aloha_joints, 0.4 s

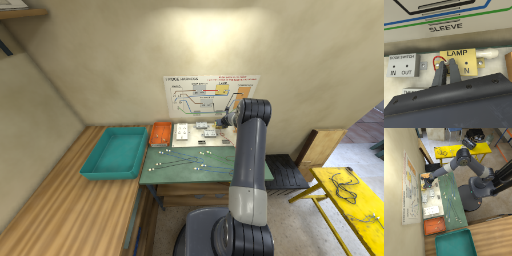R joints 9 61 68 50 19 -67, 744 -54 55, 64 15 -76, 24 -97 1, 10. Torso joints 480. Base. Head 0 45. Camera 24 153 728, 71 0 -71, 0 -100 0
[0.162, 1.063, 1.182, 0.875, 0.337, -1.163, 0.09, 0.480, 0.000, 0.000, 0.000, 0.000, 0.786]

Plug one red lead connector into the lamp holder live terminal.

[0.163, 1.058, 1.186, 0.874, 0.340, -1.162, 0.00, 0.480, 0.000, 0.000, 0.000, -0.003, 0.786]
